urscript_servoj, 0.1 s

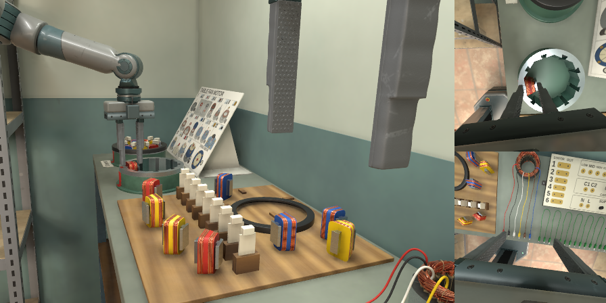R joints 81 51 -78 130 -92 97 -102, 467 -233 286, 0 0 -100, 0 -100 0, 128. L joints -1 77 -20 106 71 -73 117, 415 574 78, 1 0 -100, 99 12 1, 37. Torso joints 832. Base. Camera 286 -477 331, 36 91 -21, 93 -37 3
servoj([1.4057, 0.8973, -1.3663, 2.2633, -1.6028, 1.6905, -1.7877]) # right
rq_move(0) # right
servoj([-0.0166, 1.3522, -0.3517, 1.8422, 1.2453, -1.2780, 2.0502]) # left
rq_move(182) # left
set_torso([0.832])
set_base([0.000, 0.000, 0.0000])

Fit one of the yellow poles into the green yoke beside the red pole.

servoj([0.0236, 1.3642, -0.3452, 1.9352, 1.2537, -1.3467, 2.0926]) # left
set_base([0.000, 0.000, -0.0003])
